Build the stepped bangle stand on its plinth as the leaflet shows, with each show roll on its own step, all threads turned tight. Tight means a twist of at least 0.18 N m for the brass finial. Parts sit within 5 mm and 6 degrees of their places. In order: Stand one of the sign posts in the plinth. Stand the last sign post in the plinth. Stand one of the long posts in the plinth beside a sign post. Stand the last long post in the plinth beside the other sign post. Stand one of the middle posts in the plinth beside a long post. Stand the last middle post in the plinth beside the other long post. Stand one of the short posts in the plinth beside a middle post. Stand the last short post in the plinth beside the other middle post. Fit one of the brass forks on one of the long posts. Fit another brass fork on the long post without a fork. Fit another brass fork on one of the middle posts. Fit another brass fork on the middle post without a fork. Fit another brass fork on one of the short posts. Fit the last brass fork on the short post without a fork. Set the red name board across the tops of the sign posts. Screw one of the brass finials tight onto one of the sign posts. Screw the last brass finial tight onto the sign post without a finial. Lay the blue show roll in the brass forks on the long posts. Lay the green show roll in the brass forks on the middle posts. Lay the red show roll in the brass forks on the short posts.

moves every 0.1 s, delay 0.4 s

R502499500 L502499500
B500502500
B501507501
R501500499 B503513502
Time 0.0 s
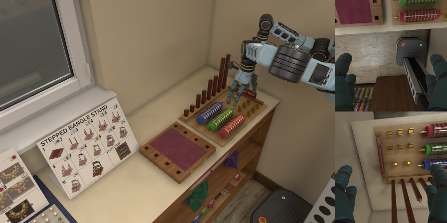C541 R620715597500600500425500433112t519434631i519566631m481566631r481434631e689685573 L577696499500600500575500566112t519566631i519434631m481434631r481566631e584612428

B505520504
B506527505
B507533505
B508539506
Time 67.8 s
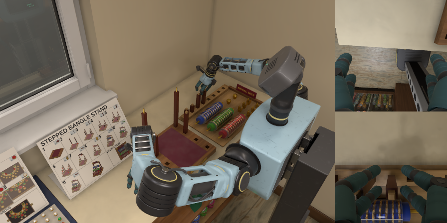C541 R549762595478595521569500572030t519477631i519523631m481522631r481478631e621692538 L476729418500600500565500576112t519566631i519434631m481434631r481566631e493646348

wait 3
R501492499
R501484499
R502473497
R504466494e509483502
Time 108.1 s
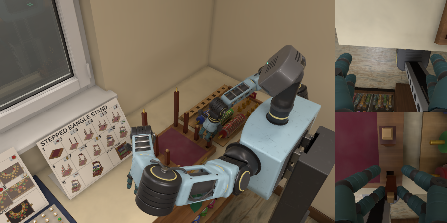C541 R547767505488598512570500572030t519477631i519523631m481514629r481485629e619698537 L476729418500600500565500576112t519566631i519434631m481434631r481566631e492646348

hold
R499501501
R497503501
R496504501
R496505500
R497504500500499500500
R499504500
R500505500
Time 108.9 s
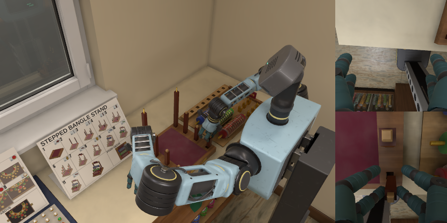C541 R547767505488598512570500572030t519477631i519523631m481514629r481485629e618698537 L476729417500600500565500576112t519566631i519434631m481434631r481566631e492646348

R501507500
R502510499
R502512499
R501513499
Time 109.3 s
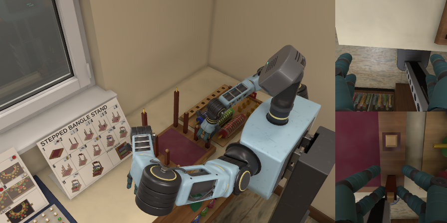C541 R545769506488599512569500572030t519477631i519523631m481514629r481485629e617699536 L476729417500600500565500576112t519566631i519434631m481434631r481566631e492646348

R501513500
R501509500
hold
hold
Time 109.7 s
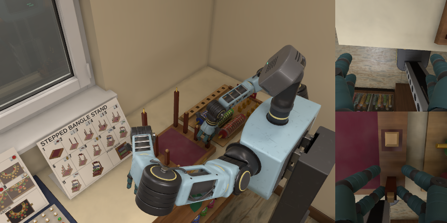C541 R545772506488599512569500572030t519477631i519523631m481514629r481485629e617700536 L476729417500600500565500576112t519566631i519434631m481434631r481566631e492646348

hold
Rm500506499r500493499
Rm500505499r500495499
Rm500505498r500495498
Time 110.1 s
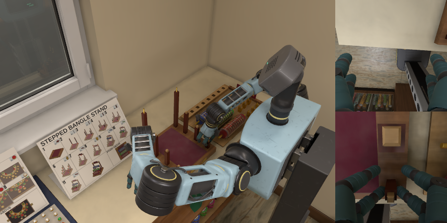C541 R545775506488599512569500572030t519477631i519523631m481514629r481485629e616701535 L476729417500600500565500576112t519566631i519434631m481434631r481566631e492646348

Rm500508500r500494500
Rm500505502r500496502
Rm500502502r500499502
Rm500500502r500501502
R501500500r500500502
